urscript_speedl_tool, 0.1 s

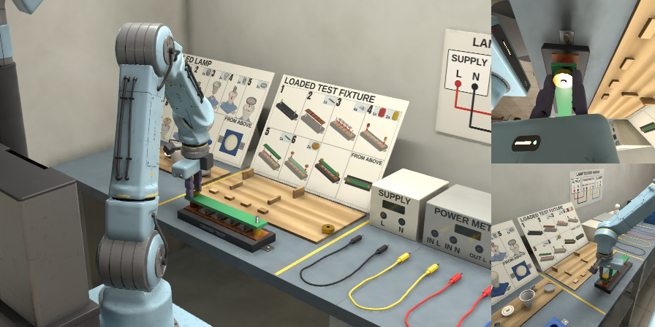R -129 664 1510, 0 100 0, 46 0 89, 27. Camera 736, 0 37 93, 100 1 0

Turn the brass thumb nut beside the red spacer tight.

speedl(in_tool([-0.001, -0.009, 0.000, -0.07, 0.04, 0.23]), a=5)
rq_move(195)
